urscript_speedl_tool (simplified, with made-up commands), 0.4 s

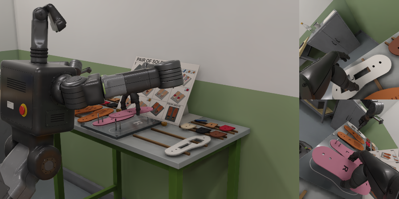R -90 500 1662, 0 100 -1, -73 0 69, 74, tips 15 3 125, 23 91 125, 6 92 125, -11 42 56, -22 41 51. L -451 536 1986, 0 100 0, 72 0 -69, 90, tips 15 6 124, 24 -100 125, 6 -100 125, -10 -40 66, -21 -39 60. Base. Camera 582, 0 26 97, 100 1 0

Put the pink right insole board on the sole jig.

right: speedl(in_tool([-0.002, -0.005, 0.015, -0.01, -0.11, 0.00]), a=5)
right: rq_move(99)
right: set_thumb([0.000, 0.000, 0.000])
right: set_index([0.000, 0.000, 0.000])
right: set_middle([0.000, 0.000, 0.000])
right: set_ring([0.000, 0.000, 0.000])
right: set_little([0.000, 0.000, 0.000])
left: speedl(in_tool([0.000, 0.000, 0.000, 0.00, 0.00, 0.00]), a=5)
left: rq_move(14)
left: set_thumb([0.000, 0.000, 0.000])
left: set_index([0.000, 0.000, 0.000])
left: set_middle([0.000, 0.000, 0.000])
left: set_ring([0.000, 0.000, 0.000])
left: set_little([0.000, 0.000, 0.000])
set_base([0.000, 0.000, 0.000])
